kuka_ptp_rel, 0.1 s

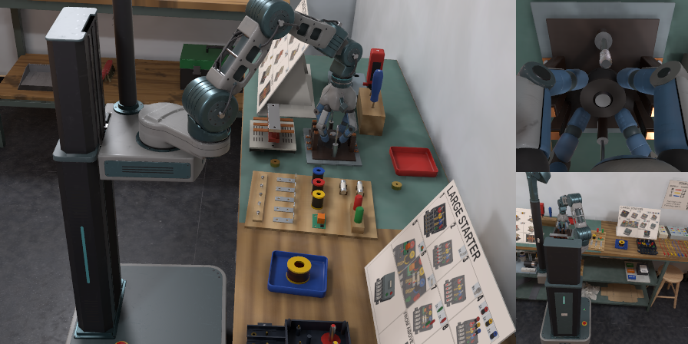R joints 40 -68 29 96 0 55 -105, 552 90 55, -1 0 -100, -68 73 0, 52, tips 0 -35 158, 36 0 158, 0 37 158, -35 0 157. Torso joints 579. Base. Camera 216 -1570 1017, 6 83 -55, 100 -3 6

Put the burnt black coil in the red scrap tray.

GRIP(33.7)
SET_thumb({thumb_x 0.0, thumb_y 3.8, thumb_z -2.0})
SET_index({index_x -6.4, index_y 0.0, index_z -3.2})
SET_middle({middle_x 0.0, middle_y -4.9, middle_z -3.2})
SET_ring({ring_x 5.3, ring_y 0.0, ring_z -3.0})
